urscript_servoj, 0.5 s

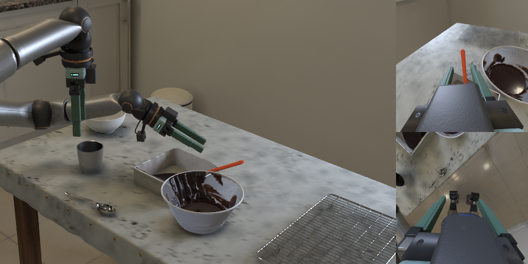R joints 142 -9 -117 54 -30 98 -126, 407 54 1081, 0 0 -100, 0 -100 0, 80. L joints 60 44 -43 77 52 -47 12, 709 306 905, 86 -18 -48, -20 -98 1, 42. Torso joints 206. Camera 559 -1160 1628, 9 90 -42, 100 -7 5
servoj([2.4743, -0.1601, -2.0471, 0.9447, -0.5206, 1.7050, -2.1950]) # right
rq_move(0) # right
servoj([1.0499, 0.7642, -0.7561, 1.3515, 0.9133, -0.8222, 0.2028]) # left
rq_move(122) # left
set_torso([0.206])

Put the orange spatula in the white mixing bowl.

servoj([2.4739, -0.1608, -2.0469, 0.9438, -0.5202, 1.7056, -2.1949]) # right
servoj([1.0667, 0.5569, -0.7941, 0.9902, 0.9094, -0.5930, 0.0430]) # left
rq_move(135) # left
